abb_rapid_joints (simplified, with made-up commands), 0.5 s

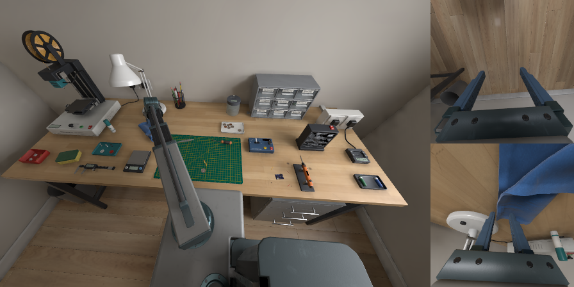R joints 60 100 100 14 -60 -26, 451 -771 28, 43 -33 -84, 62 79 0, 32. L joints 0 163 181 0 -90 0, 794 169 -10, 0 0 -100, 0 100 0, 80. Torso joints 520. Camera -33 -77 685, 4 -63 -78, -100 -7 0
T_ROB_R: MoveAbsJ [60.2,100.2,100.2,13.7,-60.0,-25.9], v10, fine, tool0;
T_ROB_R: g_MoveTo 31.6;
T_ROB_L: MoveAbsJ [0.0,162.5,180.6,0.0,-90.1,0.0], v10, fine, tool0;
T_ROB_L: g_MoveTo 80.0;
Set_torso [519.8];

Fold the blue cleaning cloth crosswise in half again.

T_ROB_R: MoveAbsJ [58.6,74.1,74.2,11.5,-47.8,-17.9], v300, fine, tool0;
